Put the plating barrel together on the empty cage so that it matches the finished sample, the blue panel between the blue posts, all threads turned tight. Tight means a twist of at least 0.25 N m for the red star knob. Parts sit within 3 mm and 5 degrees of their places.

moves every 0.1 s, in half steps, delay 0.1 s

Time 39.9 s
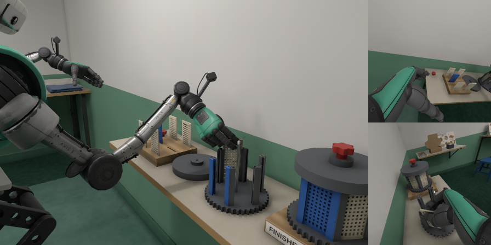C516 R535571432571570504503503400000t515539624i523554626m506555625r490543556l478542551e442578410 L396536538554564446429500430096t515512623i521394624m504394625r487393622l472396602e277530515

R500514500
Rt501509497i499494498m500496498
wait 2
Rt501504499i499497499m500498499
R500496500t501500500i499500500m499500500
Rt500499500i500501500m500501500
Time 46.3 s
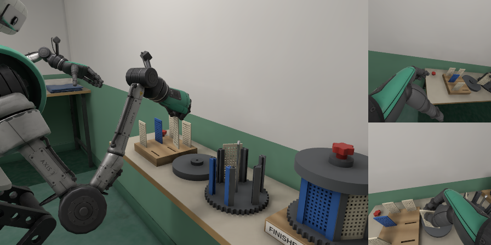C516 R497549450496574567600500507000t515538625i525552626m506554626r490542556l478542551e444582374 L396536538554564446429500430096t515512623i521394624m504394625r487393622l472396602e277531516

R582458405499552502500
R579460409500552500500
R576462412500550500500
R564470425498542499500
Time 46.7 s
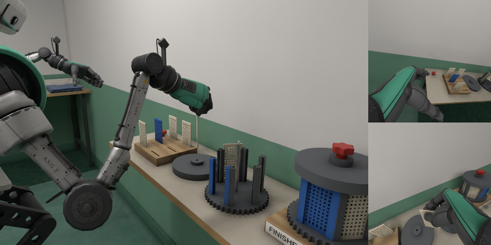C516 R512542435516574566597500476000t515538625i525552626m506554626r490543556l478542551e450577373 L396536538554564446429500430096t515512623i521394624m504394625r487393622l472396602e277531516

R547480445498532499500
R528492469498520499500
hold
R503500497
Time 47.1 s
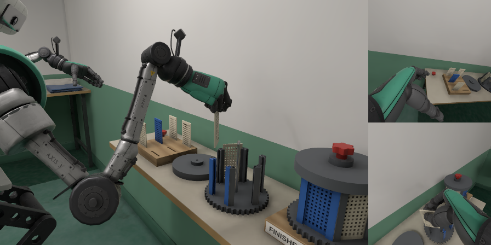C516 R522539425528574561591500458000t515538625i525552626m506554626r490543556l478542551e453575372 L396536538554564446429500430096t515512623i521394624m504394625r487393622l472396602e277531516

hold
hold
R498502499500510500500
R496506499499518502500t503510497i497494497
